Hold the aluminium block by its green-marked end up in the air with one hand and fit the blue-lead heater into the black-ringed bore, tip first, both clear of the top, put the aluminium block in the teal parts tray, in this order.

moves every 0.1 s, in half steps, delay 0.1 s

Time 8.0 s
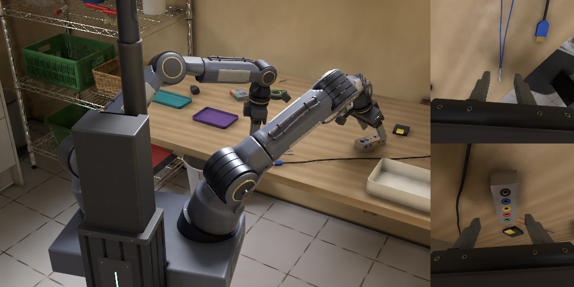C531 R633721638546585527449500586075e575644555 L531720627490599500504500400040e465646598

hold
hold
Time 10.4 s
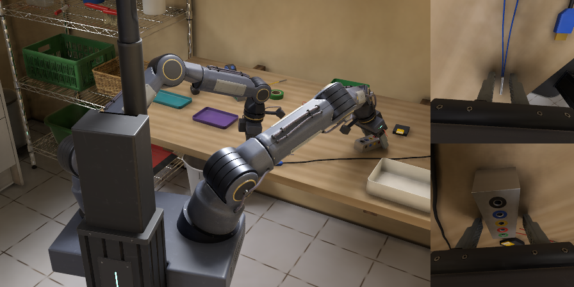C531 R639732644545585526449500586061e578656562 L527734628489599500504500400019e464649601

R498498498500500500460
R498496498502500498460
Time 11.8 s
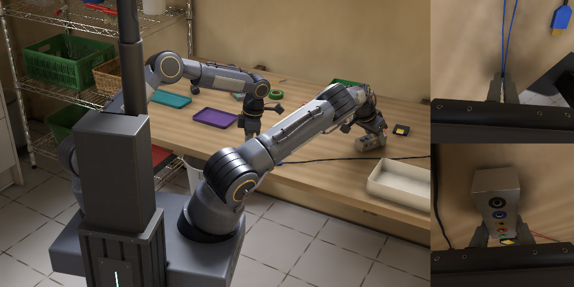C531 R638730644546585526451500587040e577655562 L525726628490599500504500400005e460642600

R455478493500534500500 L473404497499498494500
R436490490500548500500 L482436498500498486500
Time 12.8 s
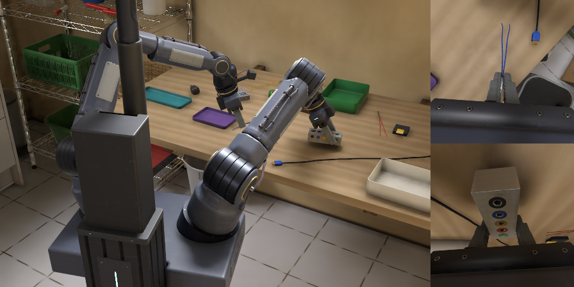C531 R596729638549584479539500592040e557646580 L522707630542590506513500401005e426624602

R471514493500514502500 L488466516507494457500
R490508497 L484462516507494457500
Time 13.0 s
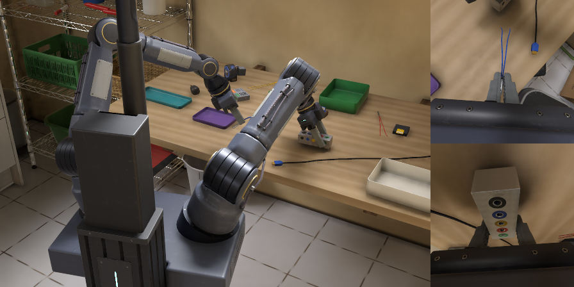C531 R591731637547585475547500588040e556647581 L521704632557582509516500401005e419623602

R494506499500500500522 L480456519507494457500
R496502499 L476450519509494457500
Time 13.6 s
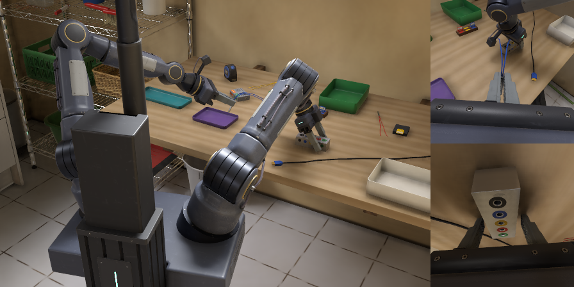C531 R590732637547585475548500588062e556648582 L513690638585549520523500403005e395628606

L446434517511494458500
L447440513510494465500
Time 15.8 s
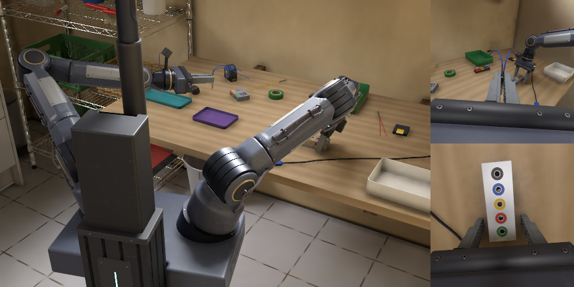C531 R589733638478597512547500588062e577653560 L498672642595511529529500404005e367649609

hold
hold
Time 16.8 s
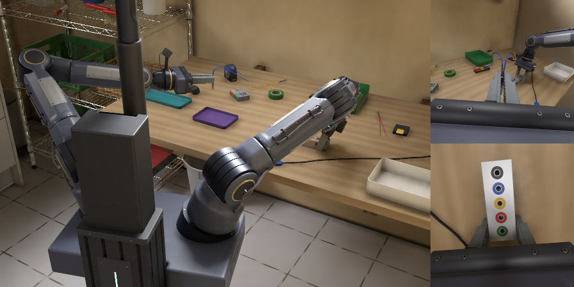C531 R589733638478597512547500588040e577653560 L498672642595511529529500404005e367649609

hold
hold
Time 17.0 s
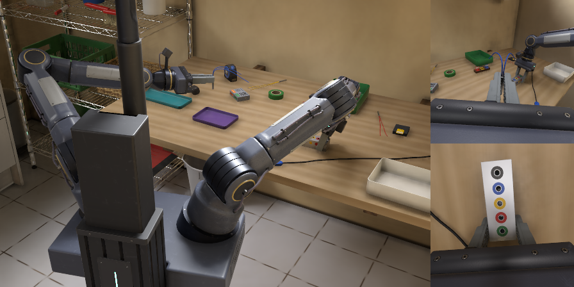C531 R589733638478597512547500588040e577653560 L498672642595511529529500404005e367649609

hold
hold
hold
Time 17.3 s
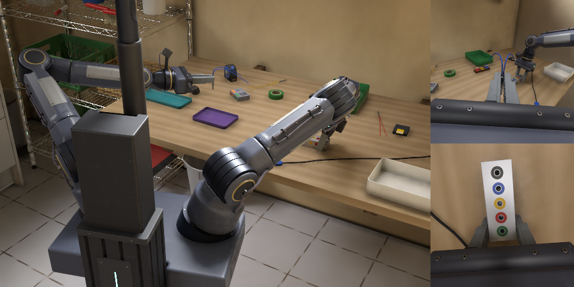C531 R589733638478597512547500588040e577653560 L498672642595511529529500404005e367649609

hold
R498496498
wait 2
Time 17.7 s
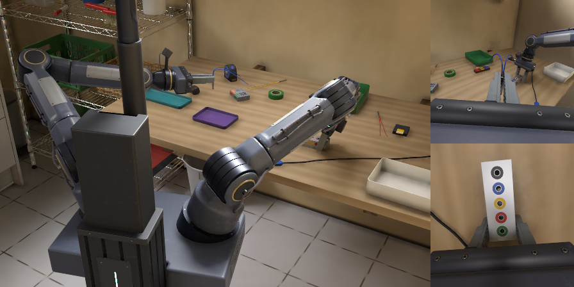C531 R589733638478597512548500588040e577653560 L498672642595511529529500404005e367649609

R498486498 L500498498
R498470498e499496494 L502498498
R498438498 L506498501
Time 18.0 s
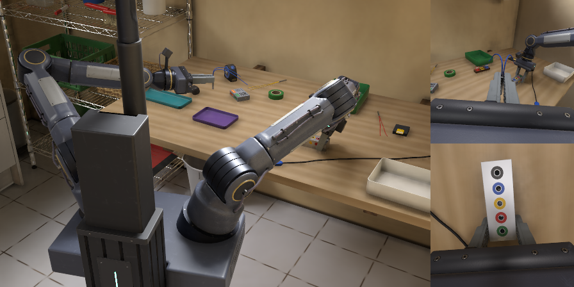C531 R589732638478597511547500588040e577652560 L498672642595511529529500404005e368649609

R496408497 L512496503
R478390499 L519496504
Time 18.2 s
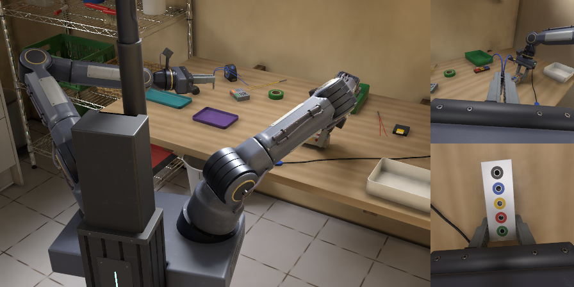C531 R589727638478597511547500588040e577651559 L499672643595511529529500404005e368649610

R458392499502504502500 L521498506
R429420497500506502500 L521498506
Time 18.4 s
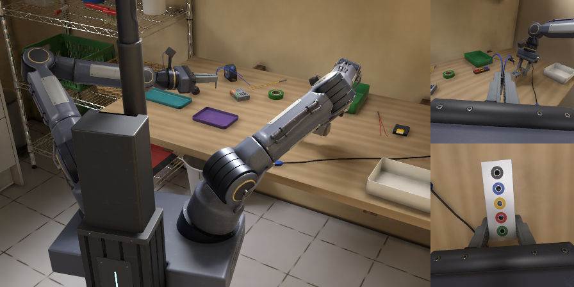C531 R587715638478597512547500588040e574645558 L501672643595511529529500404005e371648611

R403446494500506500500 L523498503
R384466494500508500500 L523498505
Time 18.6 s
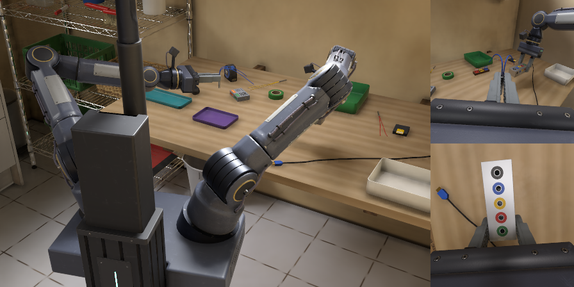C531 R577705637478597513550500587040e569636554 L505672644595511529529500404005e375647613

R378476495502510502500 L523498505
R380480494502510502500e474466487 L523500507
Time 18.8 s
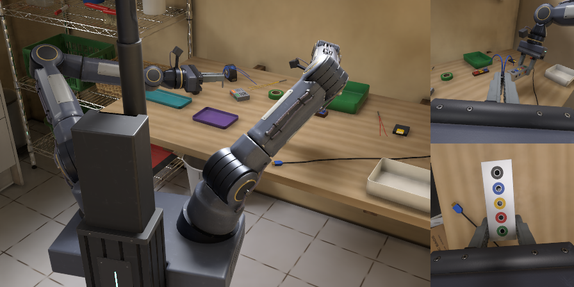C531 R568703637479597513552500585040e567633553 L507672645595511529529500404005e376647613

R380480494500508502500 L521504506
R380480494500508502500 L517512504
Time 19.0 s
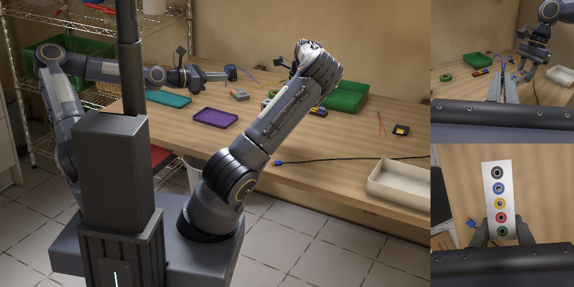C531 R551701636480597515556499583040e562627551 L510672646595511529529500404005e380647615

R386480494500508502500 L510518503
R410484493500508502500 L506520499
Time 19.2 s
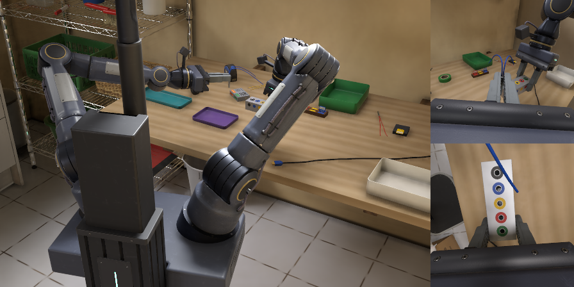C531 R538699636480597515559500581040e558624551 L512674647595511529529500404005e382648617

R435488496 L502518498
R463492496502502502500 L500512498
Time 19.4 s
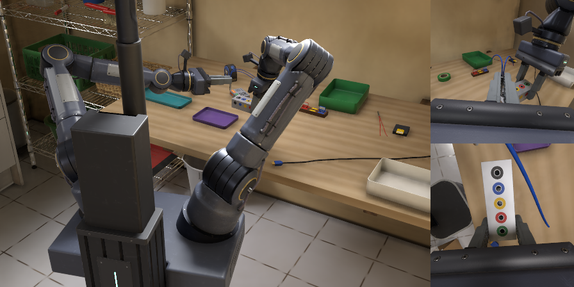C531 R529698635480597516561500579040e556622551 L513676647595510529529500404005e382649618

R484494498 L498506498
L500502498
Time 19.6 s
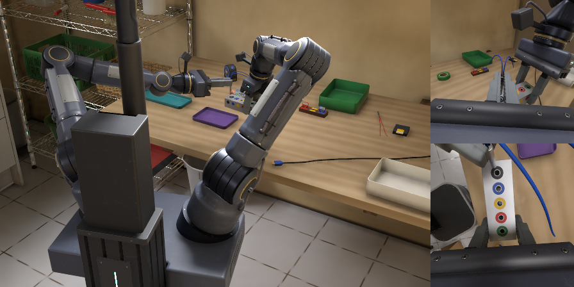C531 R526697635480597516562499579040e555622551 L513677647595510529529500404005e382650618

hold
hold
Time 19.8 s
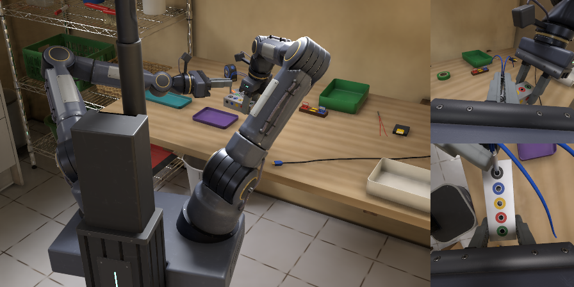C531 R526697635480597516562499579040e556622551 L513678647595511529529500404005e382650618

hold
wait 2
R500498498 L498498498502500498500
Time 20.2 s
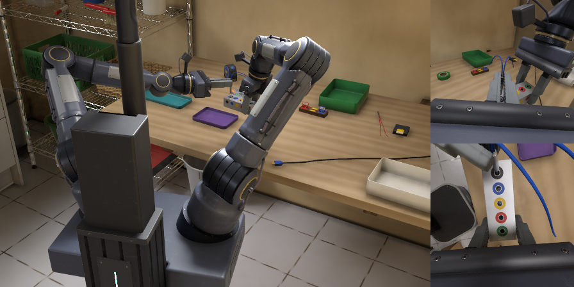C531 R526697635480597516562499579040e556622551 L513678647595511529529500404005e382650618

hold
L500498496500500500500
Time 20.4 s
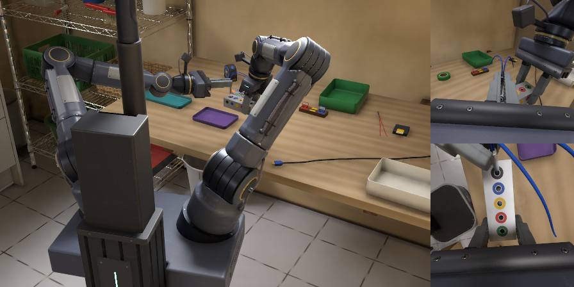C531 R526697635480597516562499579040e556622551 L513678647595510529529500404005e382651618

L500498496
hold
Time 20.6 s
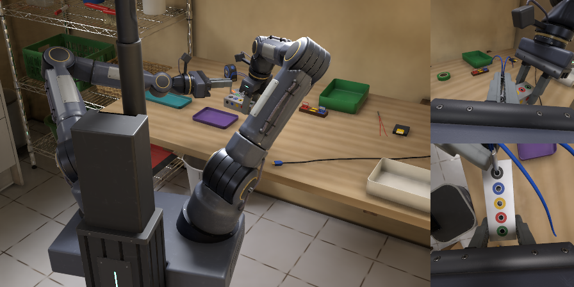C531 R526697635480597516562499579040e556622551 L513678647595510529529500404005e382651618

hold
hold
hold
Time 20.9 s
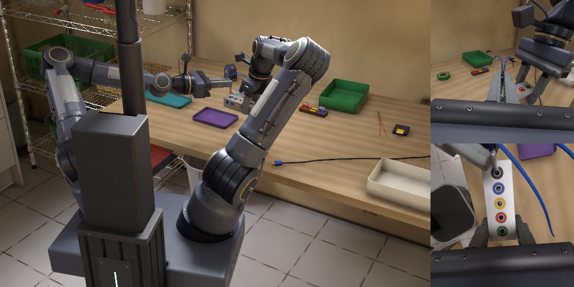C531 R526697635480597516562499579040e556622551 L513678647595510529529500404005e382651618

L500502498
L502508498
L502510498
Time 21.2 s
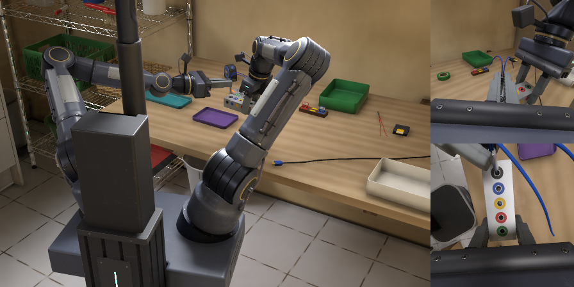C531 R526697635480597516562499579040e556622551 L513678647595510529529500404005e382651618

L501508496
L500508496
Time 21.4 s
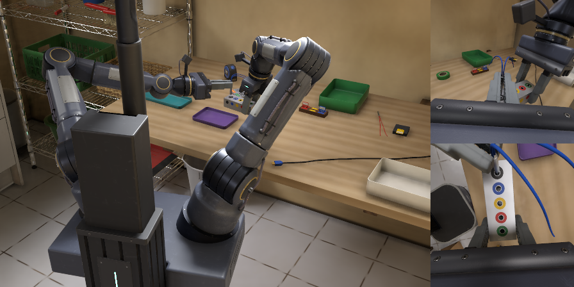C531 R526697635480597516562499579040e556622551 L513679647595510529529500404005e383652619

L500510498
L500510500
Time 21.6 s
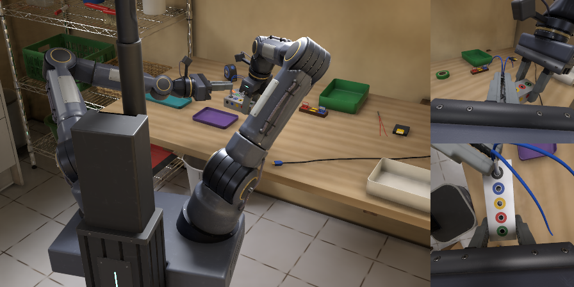C531 R526697635480597516562499579040e556622551 L513680646595510529529500404005e383652619

L498508498
L498510498
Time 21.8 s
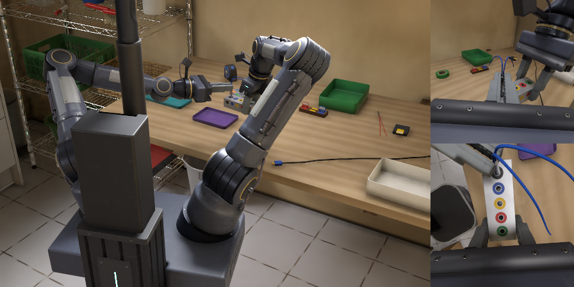C531 R526698635480597516562499579040e556622551 L513682646595510529529500404005e383653620

L500512498
L502510498
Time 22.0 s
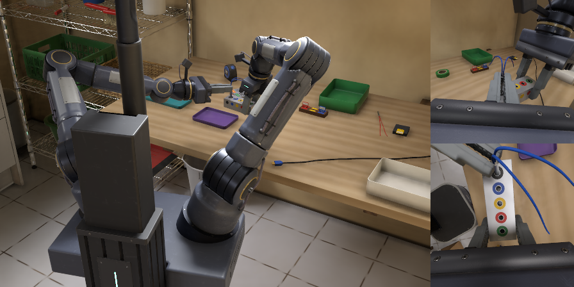C531 R526697635480597516562499579040e556622551 L513683646595510529529500404005e383654620

L500508498
R500496498 L500496498
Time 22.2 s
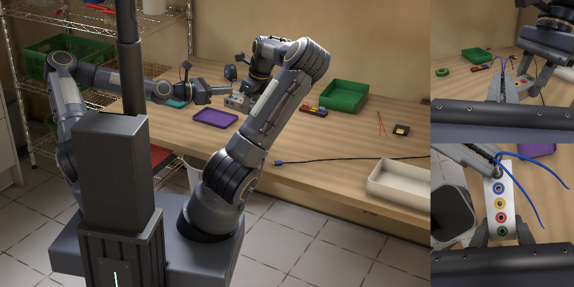C531 R526697635480597516562499579040e556622551 L513684646595510529529500404005e383655620

hold
hold
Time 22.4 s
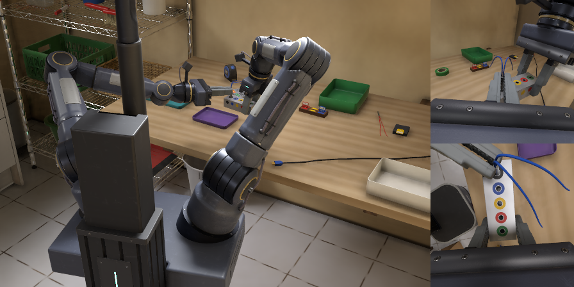C531 R526697635480597516562499579040e556622551 L513684646595510529529500404005e383655620

hold
hold
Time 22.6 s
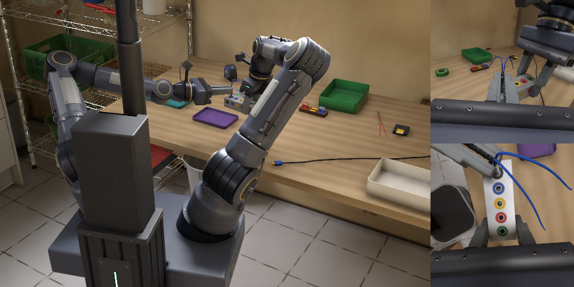C531 R526697635480597516562499579040e556622551 L513684646595510529529500404005e383655620

hold
hold
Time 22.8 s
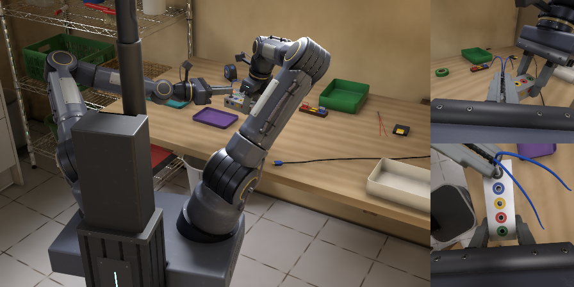C531 R526697635480597516562499579040e556622551 L513684646595510529529500404005e383655620

hold
hold
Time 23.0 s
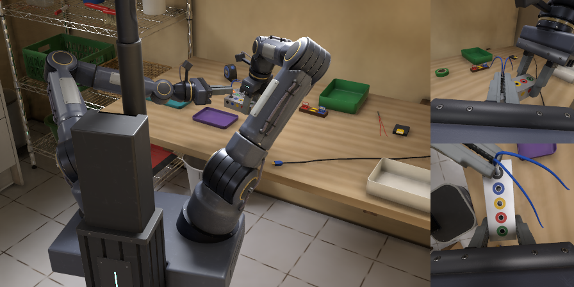C531 R526697635480597516562499579040e556622551 L513684646595510529529500404005e383655620

hold
L498500498502500500500
hold
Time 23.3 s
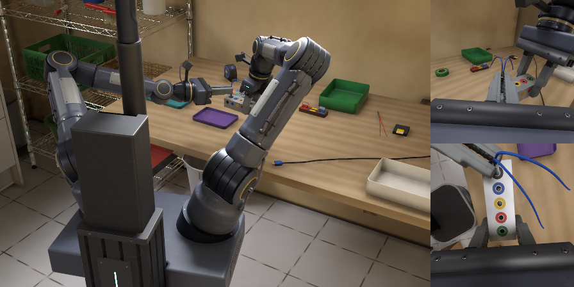C531 R526697635480597516562499579040e556622551 L513684646595510529529500404005e383655620

L500498498502500500500
L500498498504500501500
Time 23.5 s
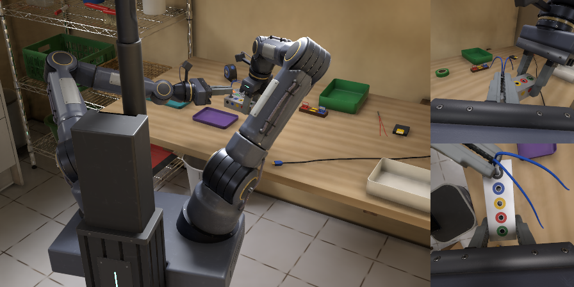C531 R526697635480597516562499579040e556622551 L513684646595510529529501404005e383655621

hold
L498504498
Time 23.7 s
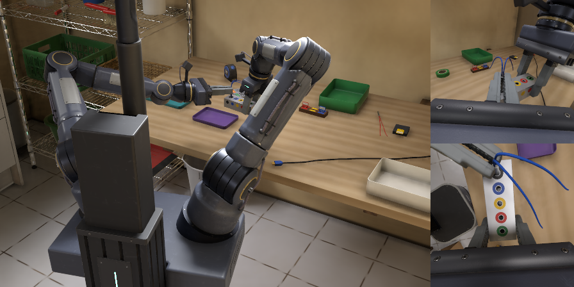C531 R526697635480597516562499579040e556622551 L513684646595510529529502404005e383655620

L498508498
L498508498
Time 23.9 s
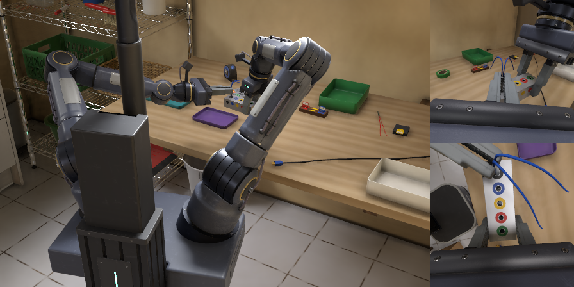C531 R526697635480597516562499579040e556622551 L513685646595510529529502404005e383655621

L500508498
L500510498
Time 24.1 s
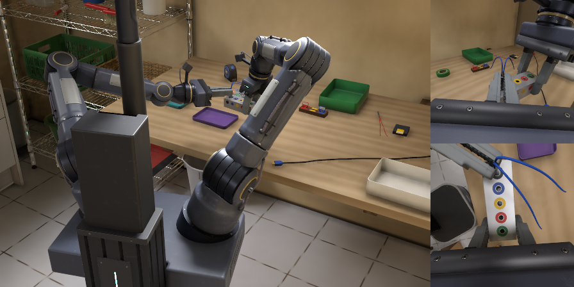C531 R526697635480597516562499579040e556622551 L513686646595510529529502404005e383656621

L498510498
L498508498
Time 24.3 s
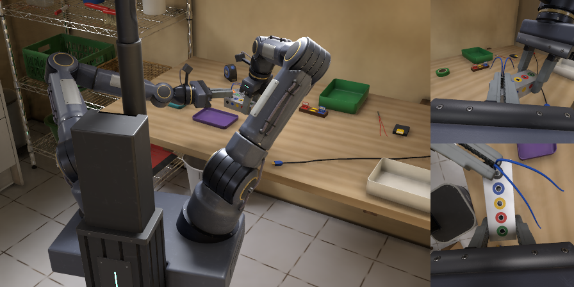C531 R526697635480597516562499579040e556622551 L513687646595510529529502404005e383657621

L498506498
hold
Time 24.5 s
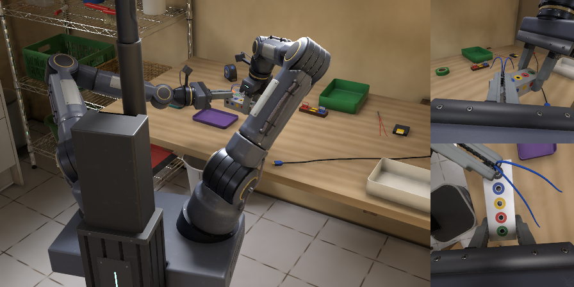C531 R526698635480597516562499579040e556622551 L513688646595510529529502404005e383658622

hold
L500502498500500500500
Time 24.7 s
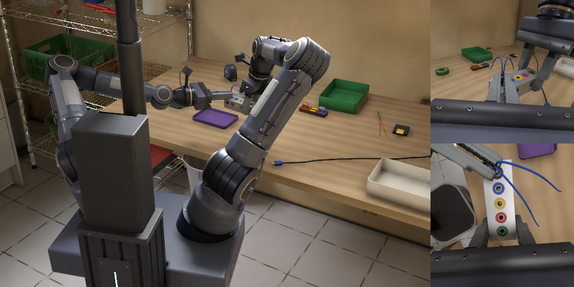C531 R526698635480597516562499579040e556622552 L513688646595509529529502404005e383658622

hold
R500496498 L498498498
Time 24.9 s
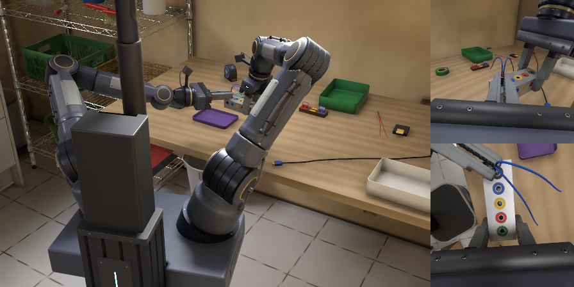C531 R526698635481597516562499579040e556622552 L513688646595509529529502404005e383659622

R498496498500500502500
R500496498500500500500
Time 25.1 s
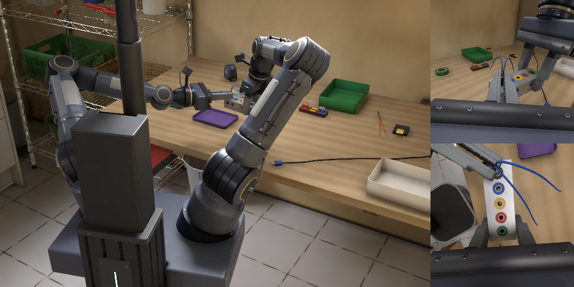C531 R526698635480597516562500579040e556622552 L513688646595509529529502404005e383658622

R500496498
L500498498
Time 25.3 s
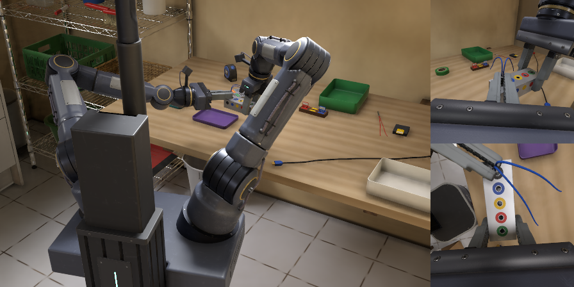C531 R526698635481597516561500579040e556622552 L513688646595509529529502404005e383658622

hold
L500498498500500500511
hold
L498498498
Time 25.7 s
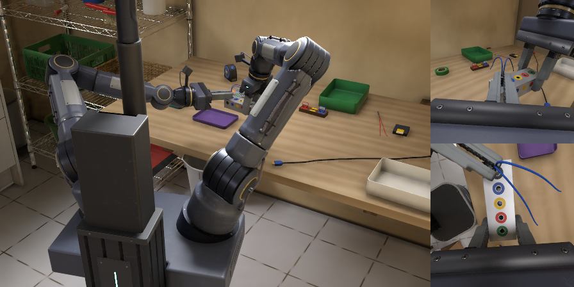C531 R526698635481597516562499579040e556622552 L513688646595509529529502404005e383658622

hold
hold
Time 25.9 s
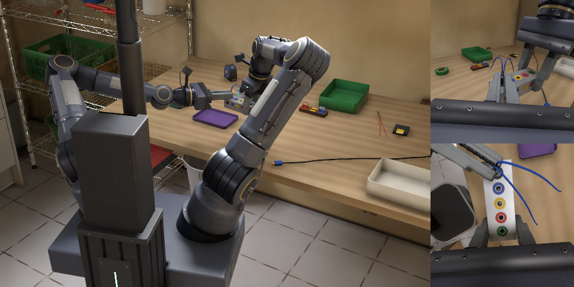C531 R526698635481597516562500579040e556622552 L513688646595509529529502404013e383658622

L500498498
L500498498500500500512
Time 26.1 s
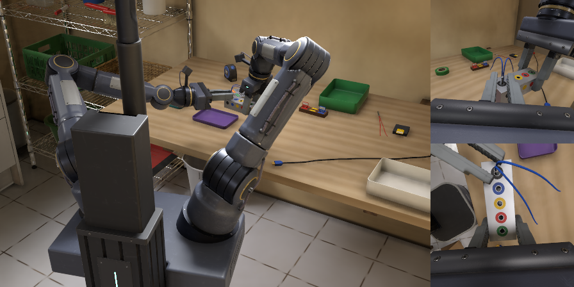C531 R526698635481597516562500579040e556622552 L513688646595509529529502404016e383658622

L494496497
L483494494
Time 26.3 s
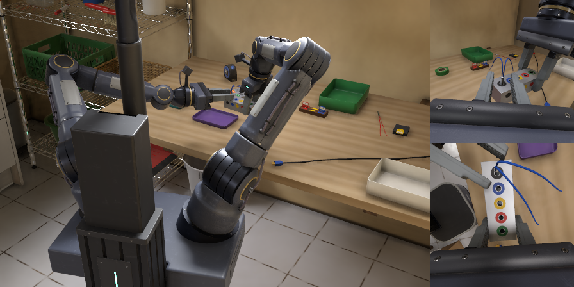C531 R527698635481597516562500579040e555622552 L513688646595510529529502404028e382658622

L460494487
L437494479
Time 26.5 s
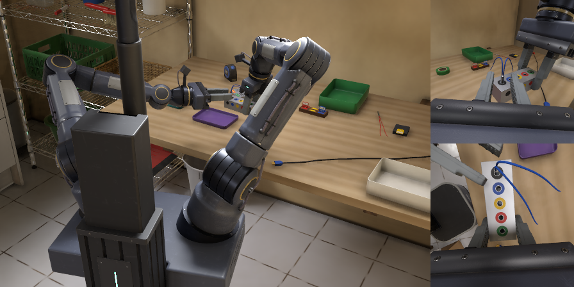C531 R527698635481597516562500579040e556622552 L511687646595509529529502404028e381658621

L417484482
L408474487
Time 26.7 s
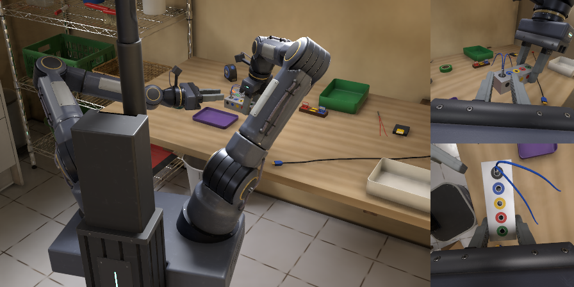C531 R526698635481597516562500579040e556622552 L500686643595510529529502404028e370658616

L419468496
L440466503
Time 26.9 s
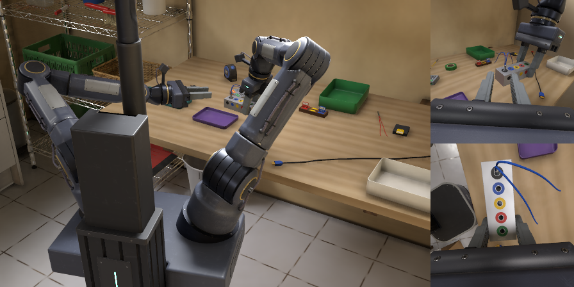C531 R526698635481597516562500579040e556622552 L491683643595510529529502404028e360660610

L468476504
L488490501
